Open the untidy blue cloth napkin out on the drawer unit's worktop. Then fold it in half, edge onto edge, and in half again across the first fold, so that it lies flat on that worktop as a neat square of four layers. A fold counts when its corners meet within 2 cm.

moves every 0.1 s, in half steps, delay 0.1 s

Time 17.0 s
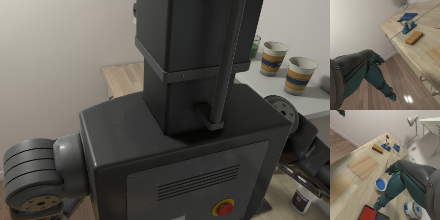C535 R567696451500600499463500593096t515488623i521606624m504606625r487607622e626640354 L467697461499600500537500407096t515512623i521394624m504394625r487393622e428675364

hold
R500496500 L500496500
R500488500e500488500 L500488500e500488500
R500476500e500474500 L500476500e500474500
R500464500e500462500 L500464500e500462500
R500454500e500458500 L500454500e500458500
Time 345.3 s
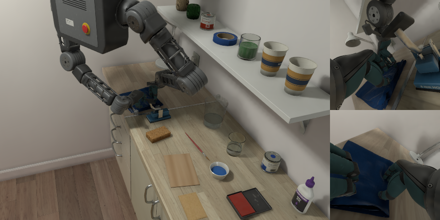C535 R492735616497600499469500595043t515518624i521576626m504576625r487576622e534649519 L479730594526581553464559428021t515471624i521435625m504435625r487435622e388672600

L489508490
L487502489
L487500489
L487500489
L487500489
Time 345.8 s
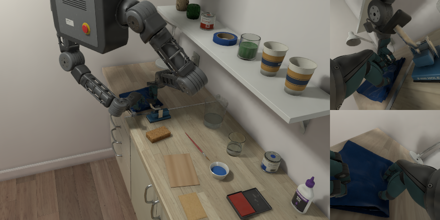C535 R492735616497600499469500595043t515518624i521576626m504576625r487576622e534649519 L476731592526581553464559428021t515471624i521435625m504435625r487435622e388672599

L489500490
L489500490
L488502492
L490502493
L494502495
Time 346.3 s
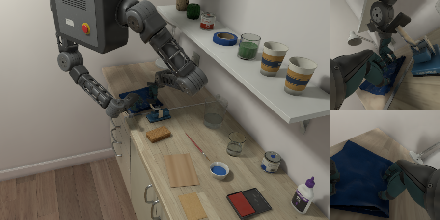C535 R492735616497600499469500595043t515518624i521576626m504576625r487576622e535649519 L473732589526581553464559428021t515471624i521435625m504435625r487435622e386671598

L496502496
L497502496
hold
hold
L500490500
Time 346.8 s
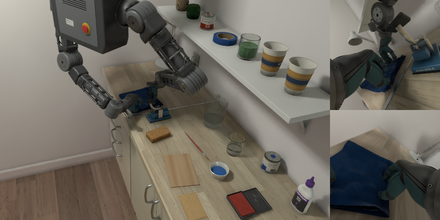C535 R492735616497600499469500595043t515518624i521576626m504576625r487576622e534649519 L472732588526581553464559428021t515471624i521435625m504435625r487435622e386671597

L500482500
L496476503
L495474511
L485480530
L475488550
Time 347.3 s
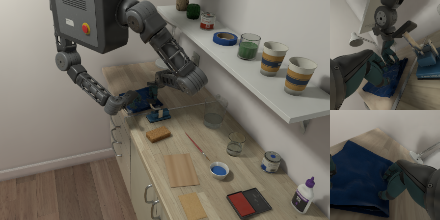C535 R492735616497600499469500595043t515518624i521576626m504576625r487576622e534649519 L472727590526581552464559428021t515471624i521435625m504435625r487435622e383672599

L468494564
L466496568
L468496569e458502557
L468496564
L475496550
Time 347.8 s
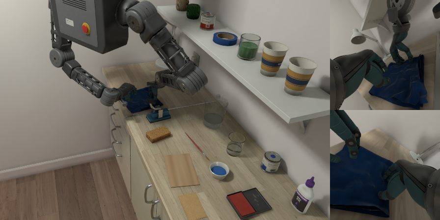C535 R492735616497600499469500595043t515518624i521576626m504576625r487576622e534649519 L464725606526581552463559428021t515471624i521435625m504435625r487435622e372673611

L484496532
L493498514
hold
hold
hold
L505502489
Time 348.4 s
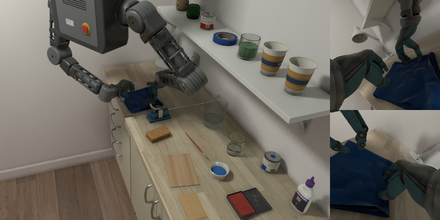C535 R492735616497600499469500595043t515518624i521576626m504576625r487576622e534649519 L461725612526581553464559428021t515471624i521435625m504435625r487435622e367673617

L510502476500502500500
L518502455500506500500
L523502440500508500500
L528502431500508500500
L528502431498508499500
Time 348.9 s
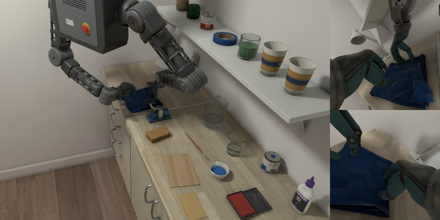C535 R492735616497600499469500595043t515518624i521576626m504576625r487576622e534649519 L464725604528581552461559429021t515471624i521435625m504435625r487435622e370673612

L528502431498508499500
L528502431500508500500
L528502436500506500500
L523506445500506500500
L513514464
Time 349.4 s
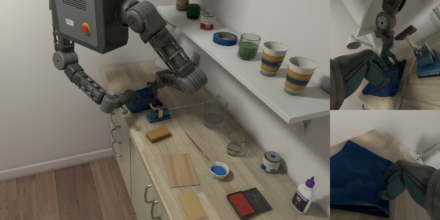C535 R492735616497600499469500595043t515518624i521576626m504576625r487576622e534649519 L471726586531581550457559432021t515471624i521435625m504435625r487435622e379672601

L506520483
L503524495
L500526500
L496522503500502500500
L496516504
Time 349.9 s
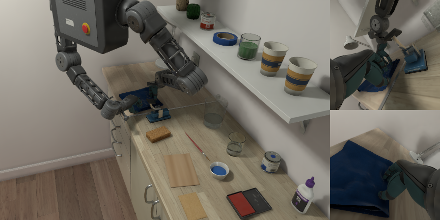C535 R492735616497600499469500595043t515518624i521576626m504576625r487576622e534649519 L473731581532581549456559432021t515471624i521435625m504435625r487435622e384671596

L495508506e501502512
L494504508
L494500508
L492500507
L492500507
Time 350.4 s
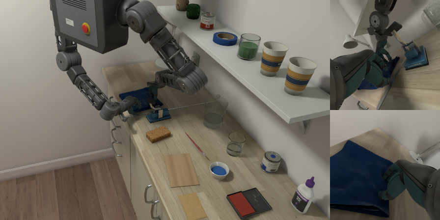C535 R492735616497600499469500595043t515518624i521576626m504576625r487576622e534649519 L472733583533581549455559433021t515471624i521435625m504435625r487435622e384672598

L494500508
hold
L499500502
hold
hold
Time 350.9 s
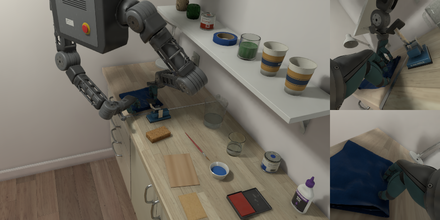C535 R492735616497600499469500595043t515518624i521576626m504576625r487576622e534649519 L471733584533581549455559433021t515471624i521435625m504435625r487435622e382672600

L500492500
L498484499
L498476499
L497474501
L495478511500498500500
L490484524500496500500
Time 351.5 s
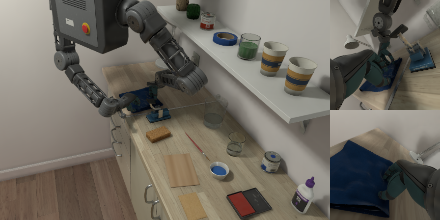C535 R492735616497600499469500595043t515518624i521576626m504576625r487576622e534649519 L470729584533581549455559433021t515471624i521435625m504435625r487435622e380672601

L485488544500494500500
L480492562500492500500
L477496573500492500500
L476496575500492500500
L475496572500490500500
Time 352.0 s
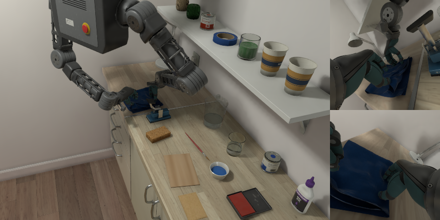C535 R492735616497600499469500595043t515518624i521576626m504576625r487576622e534649519 L466726597530581550459559430021t515471624i521435625m504435625r487435622e373673608

L476496566500490500500
L483496552
L489496535502496501500e490500524
L494498517
L497500505500498500500
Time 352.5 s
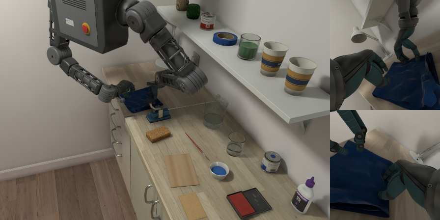C535 R492735616497600499469500595043t515518624i521576626m504576625r487576622e534649519 L461725612527581552463558428021t515471624i521435625m504435625r487435622e367673617

hold
hold
L506500487500502500500
L509500473
L515500452500506500500
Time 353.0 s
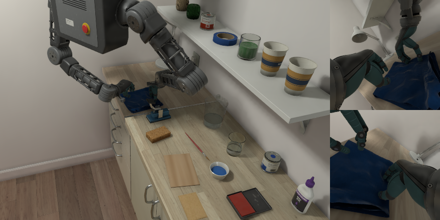C535 R492735617497600499469500595043t515518624i521576626m504576625r487576622e535649519 L461725612526581552463559428021t515471624i521435625m504435625r487435622e367673617

L522502437500508500500
L526502430500510500500
L527500428500508500500
L525500428500508500500
L523500431500508500500
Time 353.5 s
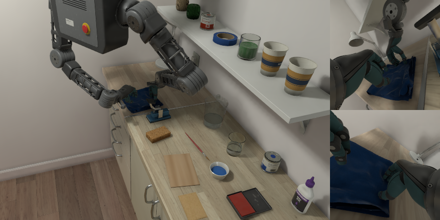C535 R492735616497600499469500595043t515518624i521576626m504576625r487576622e535649519 L466725596530581551459559430021t515471624i521435625m504435625r487435622e373673608

L518504446500508500500
L512510463500506500500
L505516482
L501518494
L497516501
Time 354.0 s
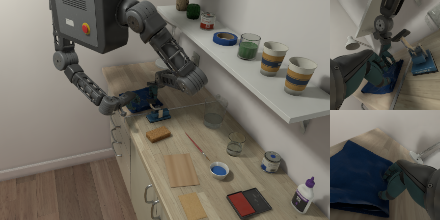C535 R492735616497600499469500595043t515518624i521576626m504576625r487576622e534649519 L470727584532581549455559433021t515471624i521435625m504435625r487435622e379672600

L496514504
L495510506
L495510506
L496508504
L496508503
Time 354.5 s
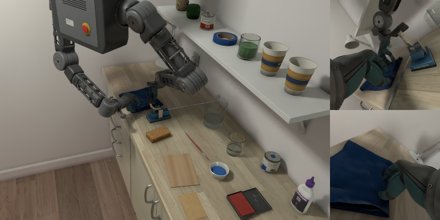C535 R492735616497600499469500595043t515518624i521576626m504576625r487576622e535649519 L469730585532581549455559433021t515471624i521435625m504435625r487435622e379672600

L497508501
L499506502
L500498500
L500488500
L499480502
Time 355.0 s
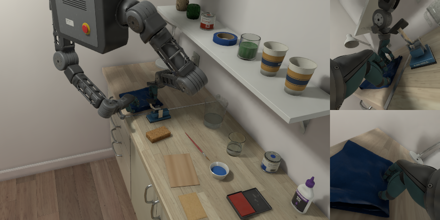C535 R492735616497600499469500595043t515518624i521576626m504576625r487576622e534649519 L469732585532581549455559433020t515470624i521435625m504435625r487435622e379672600

L501478507e494502517
L503484521
L507494535
L507502535
L507504526
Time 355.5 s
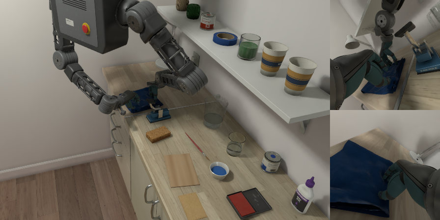C535 R492735616497600499469500595043t515518624i521576626m504576625r487576622e534649519 L470728589532581549455559433021t515470624i521435625m504435625r487435622e378673605

L504508511
L502512501
L501512494
L502510492
L502508492
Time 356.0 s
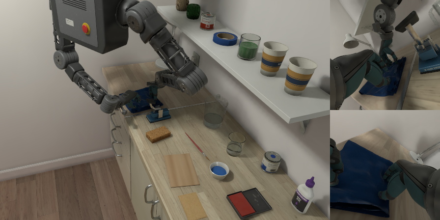C535 R492735616497600499469500595043t515518624i521576626m504576625r487576622e534649519 L471730592532581549455559433021t515470624i521435625m504435625r487435622e378673606

L501508494
L500508496
L499506497
L499496497
L498486499
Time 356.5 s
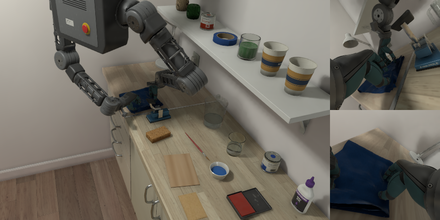C535 R492735616497600499469500595043t515518624i521576626m504576625r487576622e534649519 L471732591532581549455559433021t515470624i521435625m504435625r487435622e380673604

L493482501
L486486502
L482492500
L481500497
L487506496
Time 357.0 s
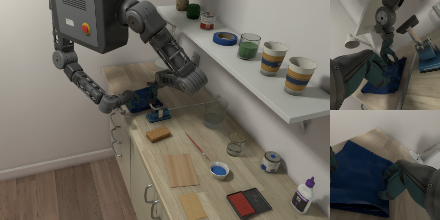C535 R492735616497600499469500595043t515518624i521576626m504576625r487576622e534649519 L468728591532581549455559433021t515470624i521435625m504435625r487435622e376673605

L495508493
L502510492
L504510493
L503508495
L500508496
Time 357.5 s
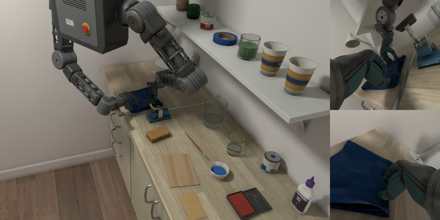C535 R492735616497600499469500595043t515518624i521576626m504576625r487576622e534649519 L467731589532581549455559433021t515470624i521435625m504435625r487435622e376673604

L502508496
L502506496
L501504498
hold
hold
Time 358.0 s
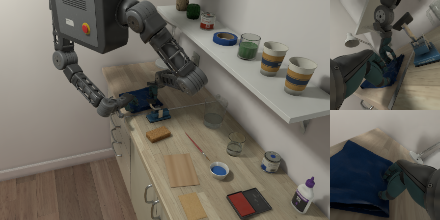C535 R492735616497600499469500595043t515518624i521576626m504576625r487576622e534649519 L467732588532581549455559433021t515470624i521435625m504435625r487435622e378673603

hold
L500492500
L499482502
L499476502
L499476506
L494480521500498500500
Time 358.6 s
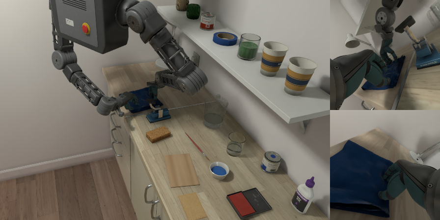C535 R492735616497600499469500595043t515518624i521576626m504576625r487576622e534649519 L467729588532581549455559433021t515470624i521435625m504435625r487435622e376673604

L488486541500494500500
L484492559500490500500
L482494572500488500500
L480494575500488500500e476500544
L479494572501490498500
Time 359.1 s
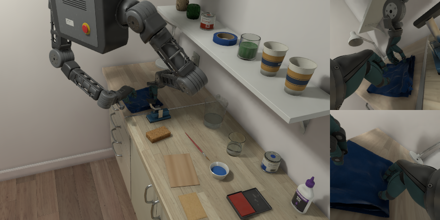C535 R492735616497600499469500595043t515518624i521576626m504576625r487576622e534649519 L464726600529581550459558430021t515470624i521435625m504435625r487435622e371673610

L486496555501492498500
L491496536
L496498516500498500500
hold
hold
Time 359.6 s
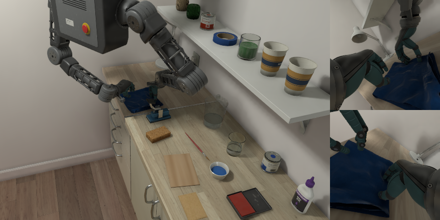C535 R492735616497600499469500595043t515518624i521576626m504576625r487576622e534649519 L461724612527581552464559428021t515470624i521435625m504435625r487435622e367673617

hold
L504500488
L510500476500502500500t500502500m500499500r500499500
L518502455500504500500
L525502441500508500500i500499500r500498500
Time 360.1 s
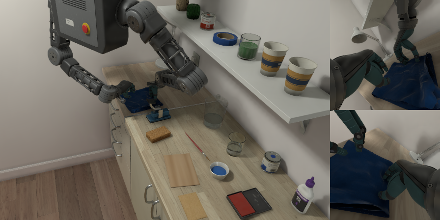C535 R492735616497600499469500595043t515518624i521576626m504576625r487576622e534649519 L462725609527581552463559428022t515471624i521435625m504435625r487435622e368673616

L527502433500508500500
L528502431500508500500t500501500i500498500m500499500r500498500
L529502429500508500500
L530502432500508500500t500502500m500498500
L527502437500508500500t500501500
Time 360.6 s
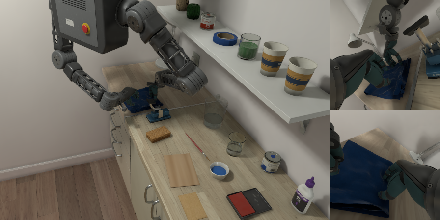C535 R492735616497600499469500595043t515518624i521576626m504576625r487576622e534649519 L469725591531581551458559431025t515473624i521433625m504433625r487432622e376673605

L522504446500508500500
L513512466e524496483
L504522487
L498524499
L497522501
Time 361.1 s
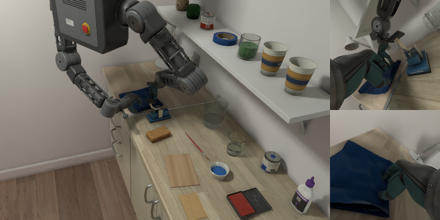C535 R492735616497600499469500595043t515518624i521576626m504576625r487576622e534649519 L473729582533581550455559433026t515474624i521433625m504432625r487432622e383672598

L496516503
L496512507
L495508506
L496506504
L496506503
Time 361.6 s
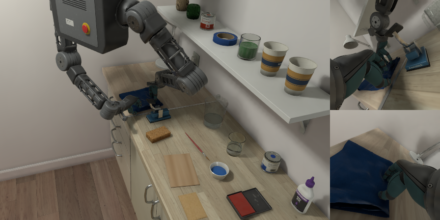C535 R492735616497600499469500595043t515518624i521576626m504576625r487576622e534649519 L472732583533581549455559433026t515474624i521433625m504432625r487432622e383672598

L496506504
L493504505
L493502505
L493502505
L493500505
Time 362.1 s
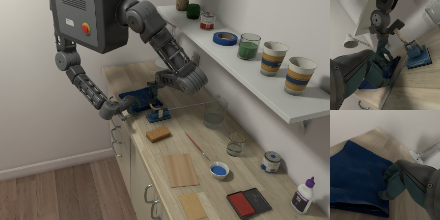C535 R492735616497600499469500595043t515518624i521576626m504576625r487576622e534649519 L471733584533581549455559433025t515473624i521433625m504432625r487432622e382672599

L495500497t500502500
L493500487t500502501
L489498481
L484498483
L480500490
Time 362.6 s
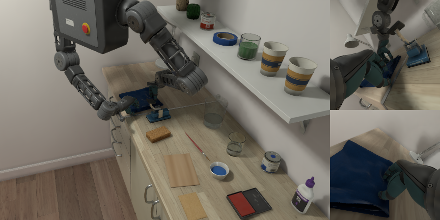C535 R492735616497600499469500595043t515518624i521576626m504576625r487576622e534649519 L468733582533581549455559433026t515474625i521433625m504432625r487432622e381672599

L479500498t499502500
L482502509
L487504513
L495504511
hold
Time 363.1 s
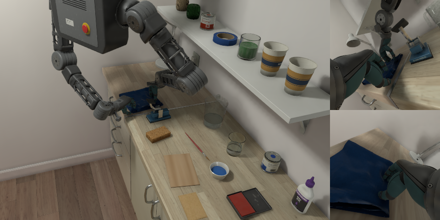C535 R492735616497600499469500595043t515518624i521576626m504576625r487576622e534649519 L464733583533581549455559433026t515473624i521433625m504432625r487432622e377672600

hold
L503502504
L506502505t499503500
L508502506
L508502506
L508502506t500503501
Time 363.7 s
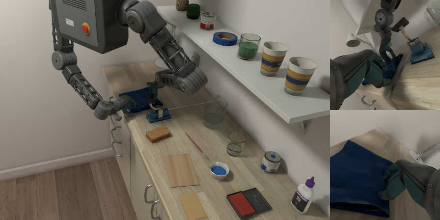C535 R492735616497600499469500595043t515518624i521576626m504576625r487576622e534649519 L465733584533581549455559433026t514474624i521433625m504432625r487432622e378672600

L508502506
L508502506
L506502505
L504496502t501504501
L500488500500500500500
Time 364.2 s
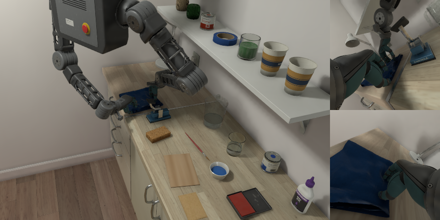C535 R492735616497600499469500595043t515518624i521576626m504576625r487576622e534649519 L466733585533581549455559433026t514473624i521433625m504432625r487432622e378672601

L499480502
L498476508t500499499
L500478518t500498499
L502484523t500497499
L503496526
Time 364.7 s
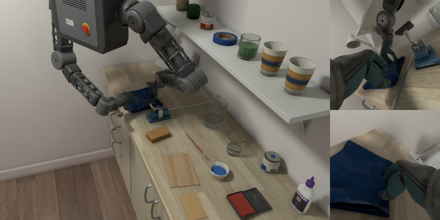C535 R492735616497600499469500595043t515518624i521576626m504576625r487576622e534649519 L466728586533581549455559433028t515475624i521433625m504432625r487432622e376673603

L504504524t500499500
L504510513
L504512502
L503512495
L502510492
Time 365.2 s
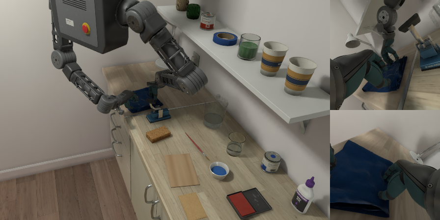C535 R492735616497600499469500595043t515518624i521576626m504576625r487576622e534649519 L467729591533581549455559433027t515474624i521433625m504432625r487432622e375673605

L502508492
L503508495
L502508496
L502506496
L501494498
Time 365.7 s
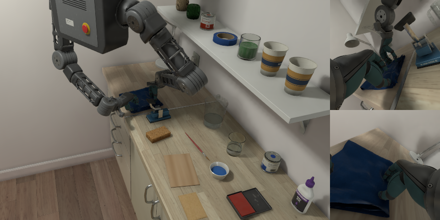C535 R492735616497600499469500595043t515518624i521576626m504576625r487576622e534649519 L468731589533581549455559433027t515474624i521433625m504432625r487432622e377673604

L499484502
L495480511e491502518
L491484522
L483492543
L476498557
